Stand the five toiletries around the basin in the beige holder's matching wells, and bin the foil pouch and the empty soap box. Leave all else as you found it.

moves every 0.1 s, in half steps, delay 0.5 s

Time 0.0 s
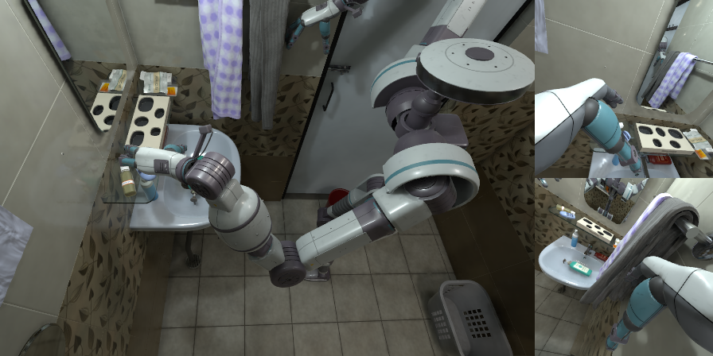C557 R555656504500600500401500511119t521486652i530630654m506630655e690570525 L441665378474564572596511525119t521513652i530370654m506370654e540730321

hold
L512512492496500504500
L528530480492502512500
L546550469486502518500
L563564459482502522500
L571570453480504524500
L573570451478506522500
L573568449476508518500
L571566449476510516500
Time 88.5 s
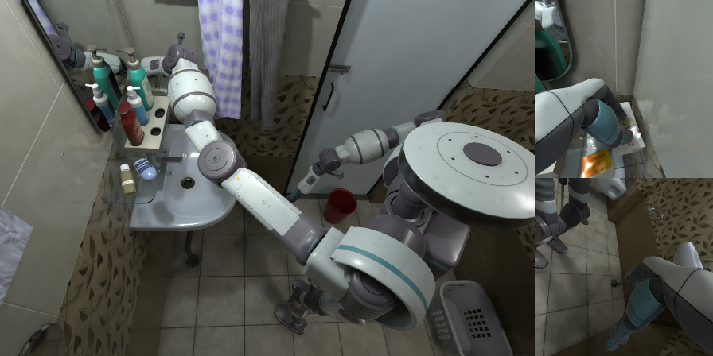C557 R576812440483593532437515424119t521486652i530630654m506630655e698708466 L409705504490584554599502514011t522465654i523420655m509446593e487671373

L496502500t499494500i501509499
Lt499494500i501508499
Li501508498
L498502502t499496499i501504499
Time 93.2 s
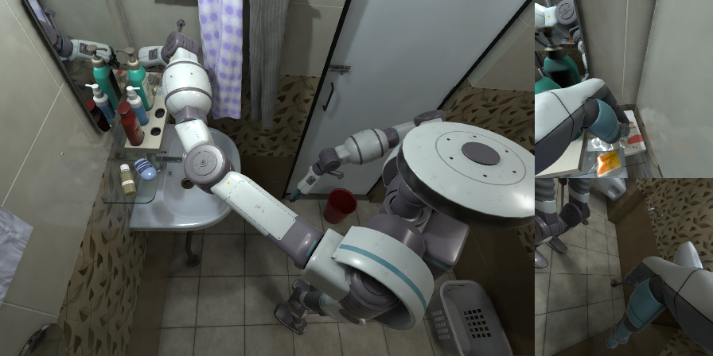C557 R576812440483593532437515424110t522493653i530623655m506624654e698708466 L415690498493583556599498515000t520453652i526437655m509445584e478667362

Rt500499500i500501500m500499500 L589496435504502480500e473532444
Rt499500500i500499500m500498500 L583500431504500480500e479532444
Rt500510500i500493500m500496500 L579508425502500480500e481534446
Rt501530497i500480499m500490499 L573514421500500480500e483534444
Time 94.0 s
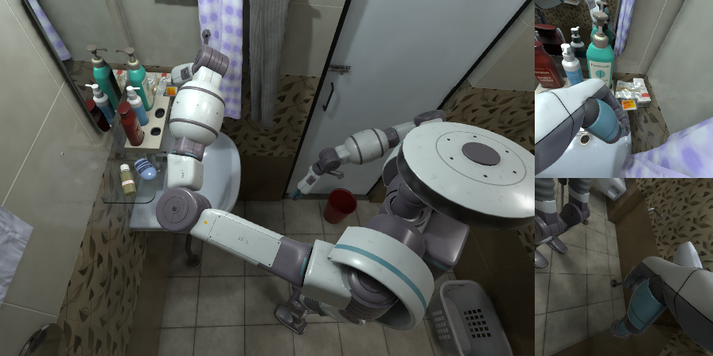C557 R576811440483593532437515424076t521510654i530606655m506607654e698708466 L454685473513575565595471514000t520452652i526436655m509445585e464680336

R492494498 L535542406492498488500e491532430
R474478494 L525548406490496488500i500501500e493532428
R450460487498502500500 L517552406490496490500t501498500e495528424
R432446483 L511556406490496492500
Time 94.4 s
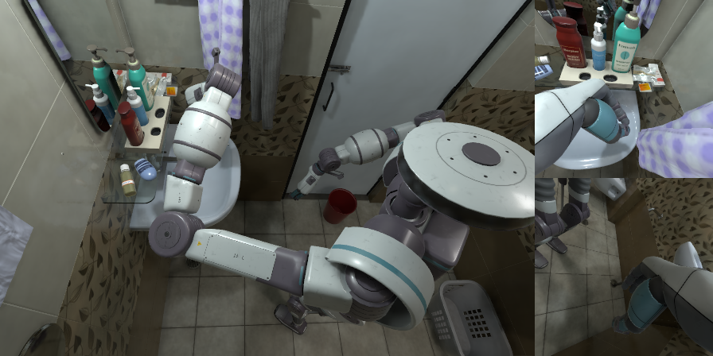C557 R576812440483593532437515424074t521511654i530605655m506606654e698708466 L468691455520573565590460517000t520452652i526436655m509445585e461688322

R422438479498502500500 L505558406488496494500
R418432479498502500500 L501558408488496494500i500502499
R418432479496502500500 L499562410488496496500
R418432479496502500500 L497564410488496496500e505512412
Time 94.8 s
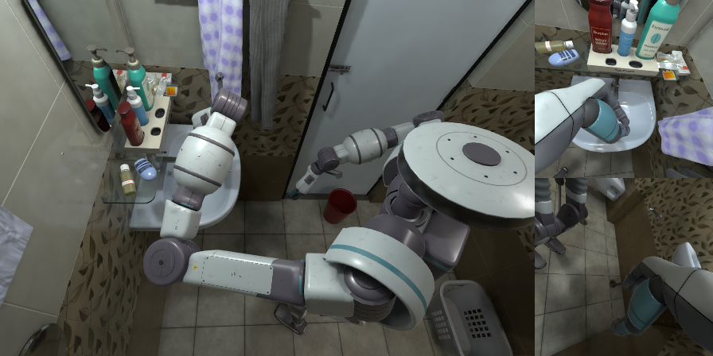C557 R570807438483593532437515424076t521509654i530606655m506606654e696711466 L475701434523575562587455521000t520452652i526436655m509445585e460695306

R418432479496504500500 L499566414488496496500
R418432477 L501566416490496496500
R420432477496502500500 L505572418490496496500
R420430479496504500500 L507574422490496496500
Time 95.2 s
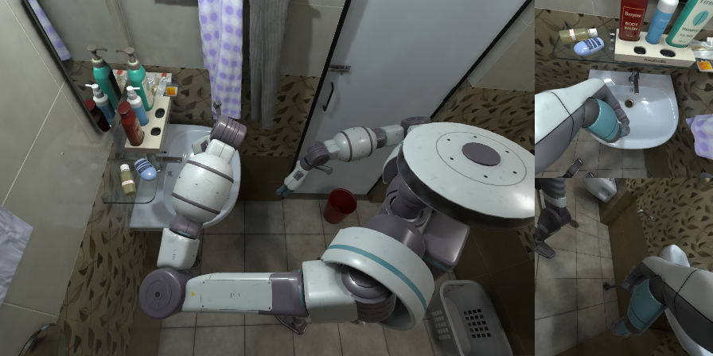C557 R553793434484594530436513424076t521509654i530606655m506606654e684720467 L476713414524578558584454528000t520452653i526436655m509445585e461701288

R422430479496504500500 L509576426492496496500
R422432477494502500500 L513580430492496496500e521506426
R420430477494502498500 L517582432492496498500e523504432
R420430477494504498500 L519584436492496498500e525508436
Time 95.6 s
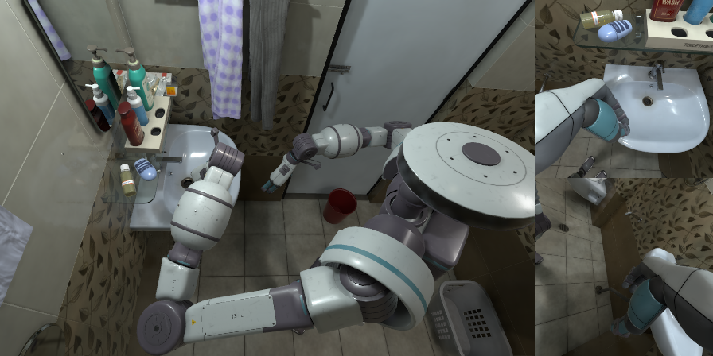C557 R535778428485595528435511425076t521509654i530606655m506606654e665729468 L476728395524581553582454534000t520452653i526436655m509445585e463704269

R420430477496504500500 L521588440494496496500e527510440
R422432475496502500500 L525592444496496496500e527512446
R422428473496502500500 L525590448496496498500
R422428475496502500500 L527590452496496498500
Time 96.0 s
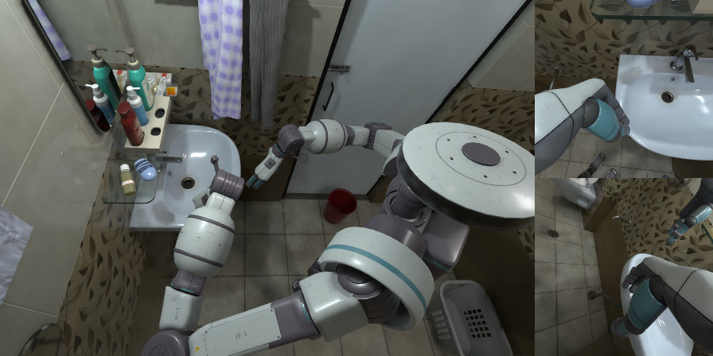C557 R518762423486596524433509426076t521509654i530606655m506606654e643733468 L479746380524584549580454539000t520452653i526436655m509445585e469706253

R422430475496502500500 L531594456496496496500
R424430473496502500500 L534596462498494496500
R424430471496502502500 L536598466e526524480
R422428473498502502500 L538598471498496498500e524526486
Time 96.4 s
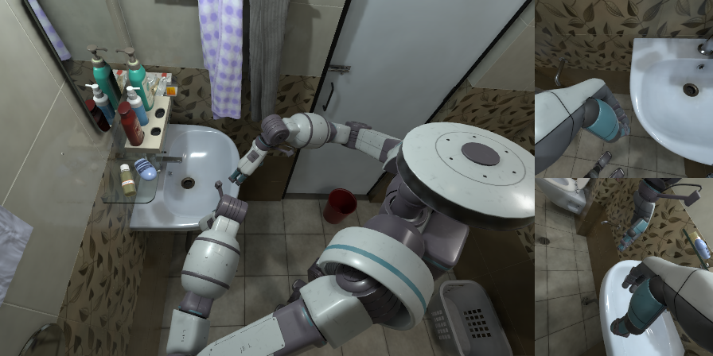C557 R501747418488597521431507428076t521509654i530606655m506606654e620733468 L484765367525585547577453543000t520452653i526436655m509445585e475709242

R424428473498502500500 L538596475500496498500e526532490
R424430471498502502500 L540598479500496498500e528536492
R424432471496502502500 L542600481500496498500e528540496
R422426471 L542596483502496498500e530540500
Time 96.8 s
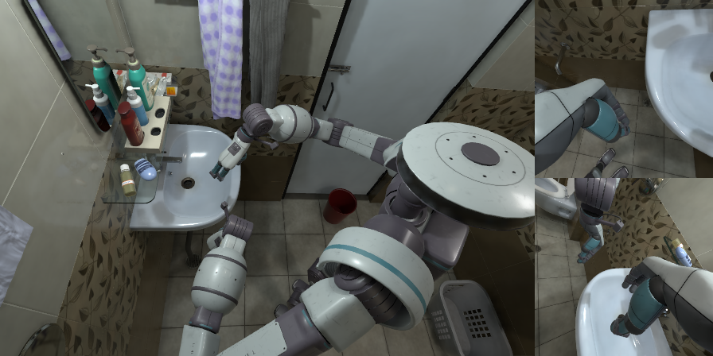C557 R484732411488598518431505428076t521509654i530606655m506606654e598727465 L491786359526585546575452546000t520452653i526436655m509445585e481714235

R424432471 L544598481500496498500e530542500
R424430469498502502500 L542596483500496500500e532544502
R424428469 L540594483502496500500e532542504
R424428471498500502500 L538586485502496498500e530536504
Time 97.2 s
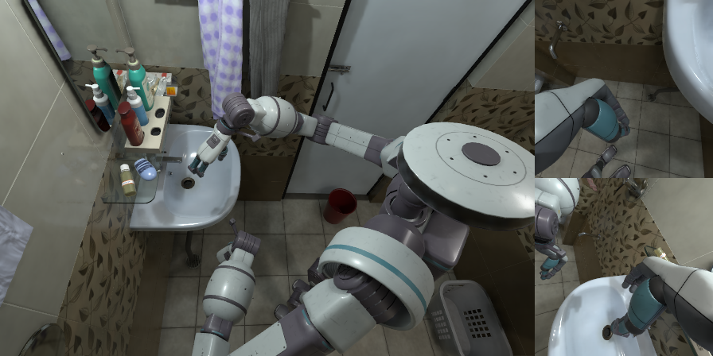C557 R468716405488598516429503429076t521509654i530606655m506606654e577718459 L500808354526585546572451549000t520452653i526436655m509445585e487721234

R424430471498500502500 L532574486e526532504
R424430471498502502500 L524556490500498500500e522526504
R426446473498502502500 L516540492e514518504
R432476479 L506516498500498500500
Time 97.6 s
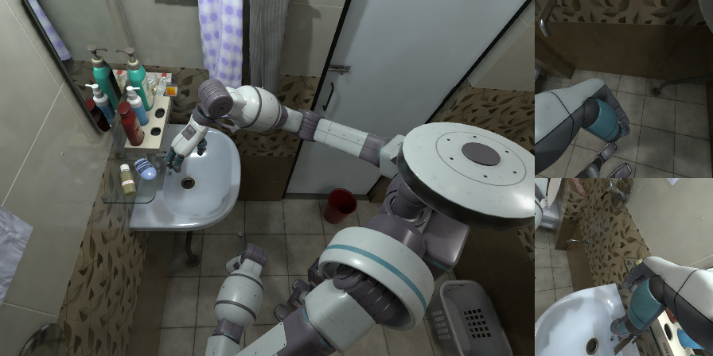C557 R451701398489598514429502430076t521509654i530606655m506606654e559705452 L509829350526584548571450550000t520452653i526436655m509445585e493731235

R446512489
R470536500
R488536506
R498522506
